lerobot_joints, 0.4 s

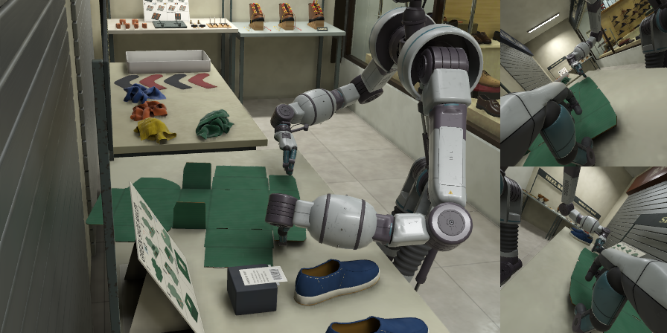R joints 7 56 -20 115 105 -58 -77, 403 -209 42, 1 36 -93, 4 93 36, 35, tips 23 20 139, 23 97 142, 9 54 93. L joints 14 41 -8 101 98 -84 -80, 477 256 41, -1 -36 -93, 4 93 -36, 35, tips 23 -20 140, 23 -96 141, 8 -54 93. Torso joints 545. Base. Camera 693 1938 945, -6 -92 -38, -100 5 3
{"right_j1.pos": 7.1, "right_j2.pos": 56.5, "right_j3.pos": -20.4, "right_j4.pos": 114.6, "right_j5.pos": 105.0, "right_j6.pos": -57.9, "right_j7.pos": -76.7, "right_grip.pos": 30, "right_thumb_x.pos": 23.1, "right_thumb_y.pos": 20.0, "right_thumb_z.pos": 139.4, "right_index_x.pos": 23.0, "right_index_y.pos": 96.6, "right_index_z.pos": 141.6, "right_middle_x.pos": 8.6, "right_middle_y.pos": 54.4, "right_middle_z.pos": 93.1, "left_j1.pos": 14.0, "left_j2.pos": 40.9, "left_j3.pos": -7.8, "left_j4.pos": 101.2, "left_j5.pos": 98.1, "left_j6.pos": -83.6, "left_j7.pos": -80.2, "left_grip.pos": 29, "left_thumb_x.pos": 23.4, "left_thumb_y.pos": -20.0, "left_thumb_z.pos": 139.9, "left_index_x.pos": 23.5, "left_index_y.pos": -96.0, "left_index_z.pos": 141.1, "left_middle_x.pos": 8.4, "left_middle_y.pos": -54.3, "left_middle_z.pos": 92.8, "t1.pos": 544.5, "forward.pos": 0.0, "left.pos": 0.0, "turn_left.pos": 0.0}

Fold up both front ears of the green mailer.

{"right_j1.pos": 7.6, "right_j2.pos": 55.3, "right_j3.pos": -21.5, "right_j4.pos": 113.7, "right_j5.pos": 103.9, "right_j6.pos": -57.8, "right_j7.pos": -76.9, "right_grip.pos": 29, "right_thumb_x.pos": 22.7, "right_thumb_y.pos": 19.9, "right_thumb_z.pos": 139.3, "right_index_x.pos": 23.3, "right_index_y.pos": 95.9, "right_index_z.pos": 141.5, "right_middle_x.pos": 8.6, "right_middle_y.pos": 54.3, "right_middle_z.pos": 93.2, "left_j1.pos": 14.2, "left_j2.pos": 40.1, "left_j3.pos": -8.6, "left_j4.pos": 100.1, "left_j5.pos": 97.2, "left_j6.pos": -83.1, "left_j7.pos": -81.2, "left_grip.pos": 29, "left_thumb_x.pos": 23.5, "left_thumb_y.pos": -20.3, "left_thumb_z.pos": 139.7, "left_index_x.pos": 23.5, "left_index_y.pos": -96.1, "left_index_z.pos": 141.2, "left_middle_x.pos": 8.4, "left_middle_y.pos": -54.2, "left_middle_z.pos": 92.6, "t1.pos": 544.4, "forward.pos": 0.0, "left.pos": 0.0, "turn_left.pos": 0.0}
